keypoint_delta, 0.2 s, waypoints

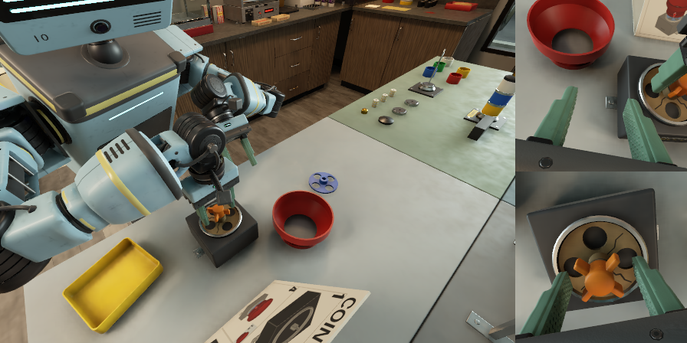R -107 443 335, 1 100 0, -75 1 -66, 62. L -50 408 451, 41 66 -62, -84 1 -54, 47. Base. Camera 550, -2 69 72, 100 3 0

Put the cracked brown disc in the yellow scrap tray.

R502500499469500474528500528 L501502501500497499500497498 B500499500
